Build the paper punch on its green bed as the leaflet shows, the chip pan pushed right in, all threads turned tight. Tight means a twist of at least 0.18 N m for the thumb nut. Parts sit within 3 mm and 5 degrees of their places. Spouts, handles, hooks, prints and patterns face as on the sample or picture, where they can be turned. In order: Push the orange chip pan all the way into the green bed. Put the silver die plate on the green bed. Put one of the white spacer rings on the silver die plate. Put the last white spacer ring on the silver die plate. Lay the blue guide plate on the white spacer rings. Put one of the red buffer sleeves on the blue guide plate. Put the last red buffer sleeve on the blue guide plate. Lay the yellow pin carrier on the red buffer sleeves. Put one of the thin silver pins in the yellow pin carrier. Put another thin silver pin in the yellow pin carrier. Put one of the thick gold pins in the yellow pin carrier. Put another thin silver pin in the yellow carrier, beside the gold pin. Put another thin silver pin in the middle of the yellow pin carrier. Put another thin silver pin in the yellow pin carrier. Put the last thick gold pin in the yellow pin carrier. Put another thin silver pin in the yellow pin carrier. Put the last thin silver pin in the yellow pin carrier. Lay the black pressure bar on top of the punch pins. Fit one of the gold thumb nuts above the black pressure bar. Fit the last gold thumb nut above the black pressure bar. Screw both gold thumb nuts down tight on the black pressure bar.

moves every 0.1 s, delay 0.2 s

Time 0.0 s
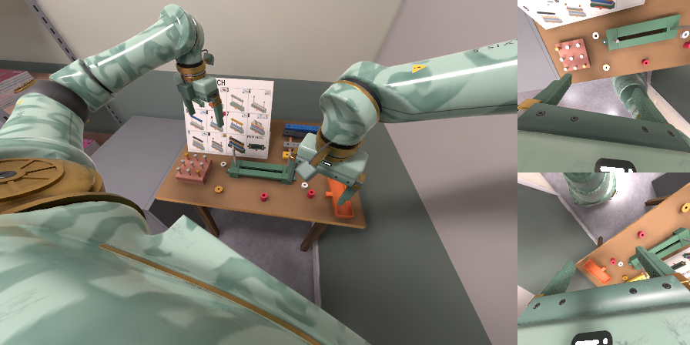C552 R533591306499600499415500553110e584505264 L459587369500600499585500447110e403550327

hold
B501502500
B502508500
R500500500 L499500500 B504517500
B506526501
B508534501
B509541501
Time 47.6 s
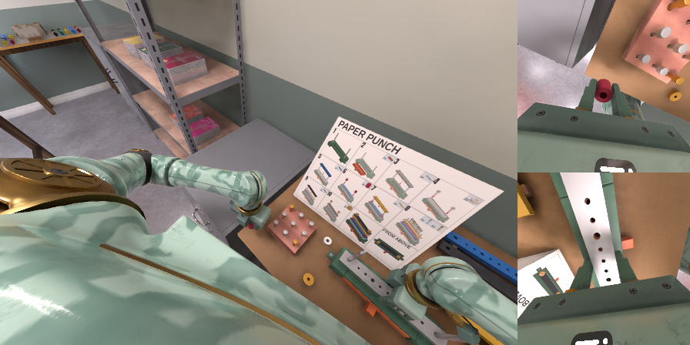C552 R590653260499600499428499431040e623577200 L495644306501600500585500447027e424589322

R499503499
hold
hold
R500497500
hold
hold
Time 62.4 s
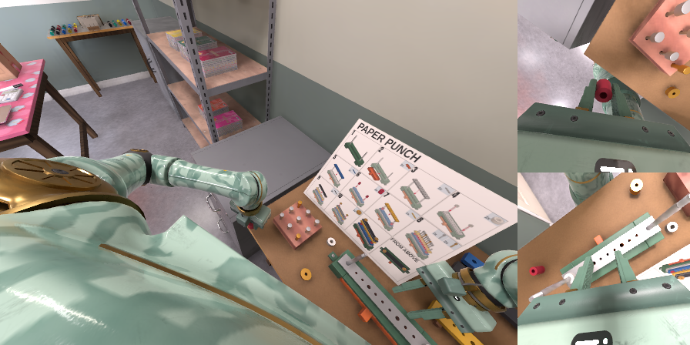C552 R589637255455589488476501597040e613592189 L495644306501600500585499447027e424589322

B490461571
B491463567
B492468558
B493475544
B495483531
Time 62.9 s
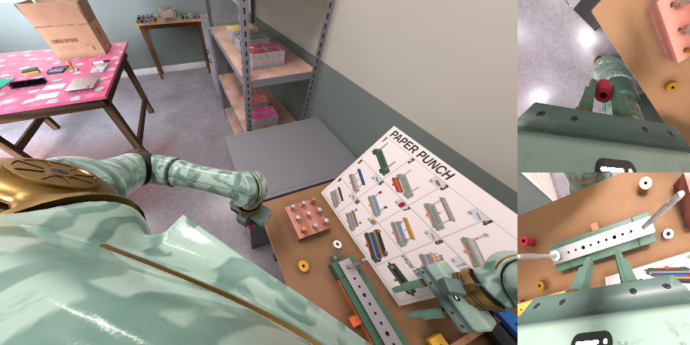C552 R589637255455589489476501597040e611592188 L495644307501600500585500447027e425589326

B498491516
hold
hold
hold
hold
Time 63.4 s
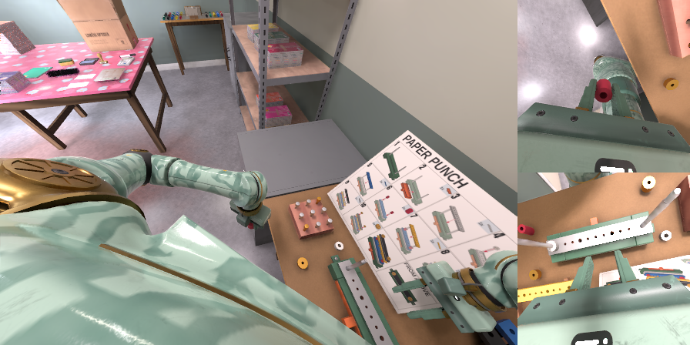C552 R589637255455589489476501597040e612592189 L495644306501600500585500447027e424589323

hold
hold
R499500502
R495502511
R490505522
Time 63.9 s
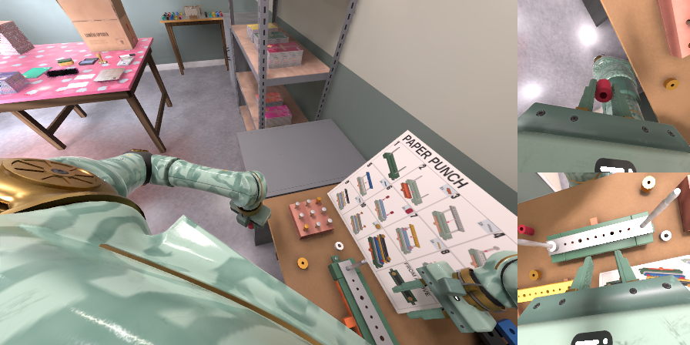C552 R589637255455589489476501597040e612592189 L495644306501600500585500447027e424589322

R485508535
R481510545e486518544
R479510549e481517548
R478511550e478514549
R479512550e476511548
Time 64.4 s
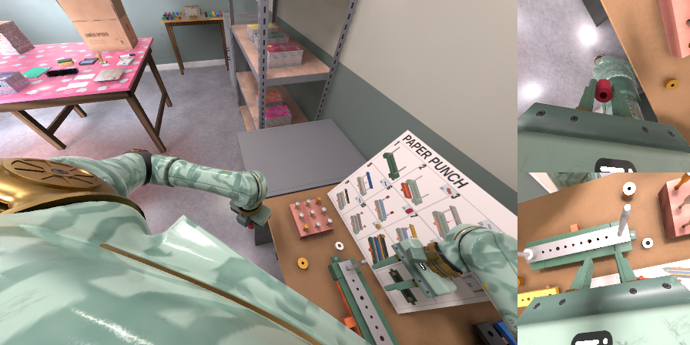C552 R582641271455588488476501597040e609597203 L495644306500600500585500447027e424589322

R480515547
R484527537
R490539524
R496540510
R499535502502501499500
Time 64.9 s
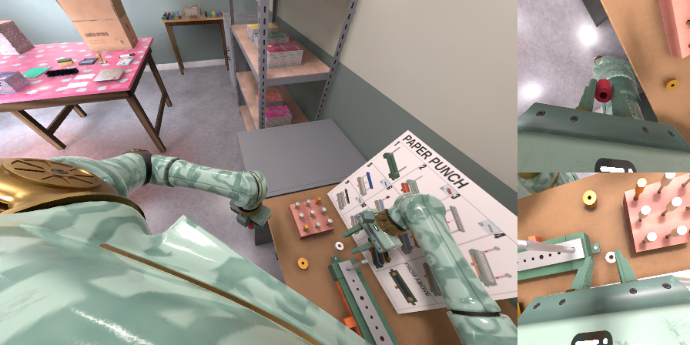C552 R572652293455588488476501597040e597603227 L495644306501600500585500447027e424589322

R500527499
R500520499
R501511500
Re495502500
R500500499
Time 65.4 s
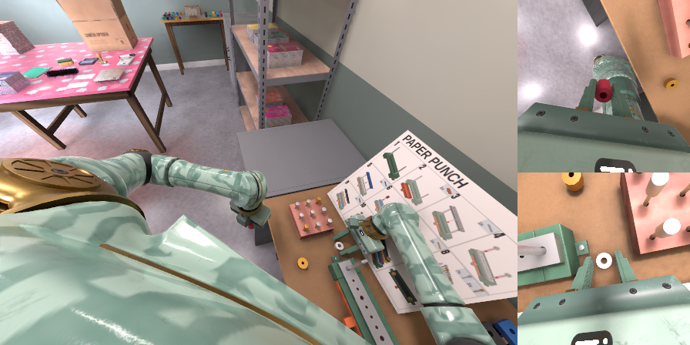C552 R571667295455589489477500597040e589606230 L495644306501600500585500447027e424589323

hold
R500500499500500500480
hold
hold
hold
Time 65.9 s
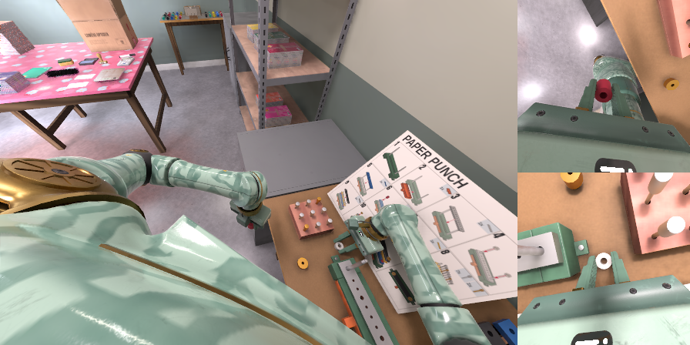C552 R571667295455589490477500597027e587607230 L495645306501600500585500447027e424589322

R500500500500500500493
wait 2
R500489500
R500478499
R499465496
R498457493
R498452490
R498451489
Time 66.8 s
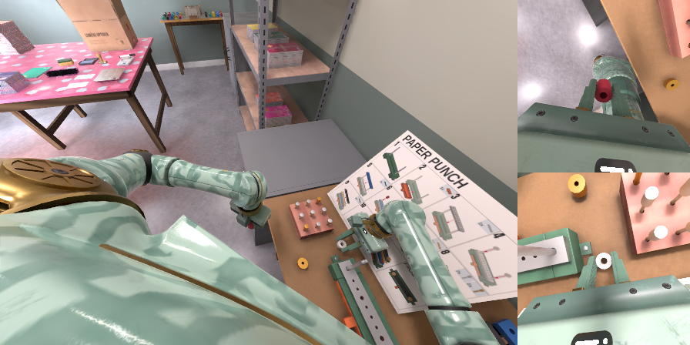C552 R571659295456589490477500597027e591606228 L495645306501600500585500447027e424589322

R498450488e527482495
R498450488e527479497
R498451487e527476498
R498454485e526474497
R496467477e520482489
